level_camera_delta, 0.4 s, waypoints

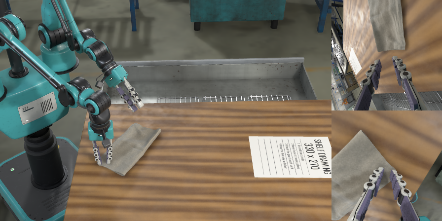R -260 1187 1187, -4 100 -1, -99 -4 -12, 23. L -152 1124 1415, 55 70 -46, -63 71 33, 30. Camera 1356, -2 63 77, 100 3 0

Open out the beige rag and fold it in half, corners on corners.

R500479500500500500506 L500500500500500500500
